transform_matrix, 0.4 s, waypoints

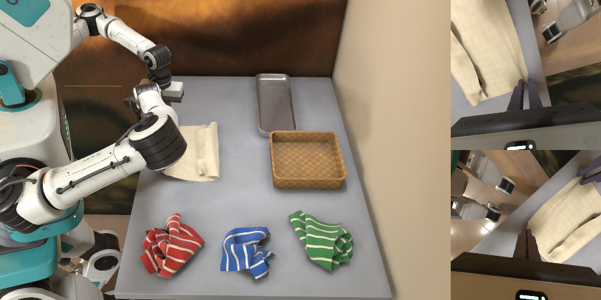R 358 1 40, 2 4 -100, 93 36 3, 2. L 420 204 13, 0 0 -100, -89 46 0, 12. Base. Camera 249 -898 938, 24 69 -68, 95 -32 0
right matrix: -0.356 0.934 0.020 0.358 0.934 0.355 0.041 0.001 0.031 0.033 -0.999 0.040; gripper: 0.002
left matrix: -0.457 -0.889 -0.004 0.420 -0.889 0.457 0.002 0.204 0.000 0.005 -1.000 0.013; gripper: 0.012
base: 0.000 0.000 0.000

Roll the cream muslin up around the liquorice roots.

right matrix: -0.356 0.934 0.019 0.358 0.934 0.355 0.041 0.001 0.031 0.033 -0.999 0.039; gripper: 0.001
left matrix: -0.458 -0.889 -0.003 0.423 -0.889 0.458 0.001 0.202 0.000 0.003 -1.000 0.011; gripper: 0.003
